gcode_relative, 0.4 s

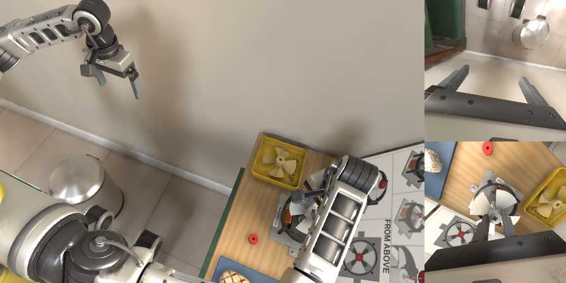R 366 -572 123, 0 0 -100, 68 74 0, 27. L 439 25 226, 0 0 -100, 0 100 0, 110. Base. Camera 73 -409 749, 50 20 -84, 41 -91 2

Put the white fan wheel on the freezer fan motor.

T1 G91 G1 X-0.1 Y-0.1 Z-11.9 A0.0 B0.0 C0.0 S0.1
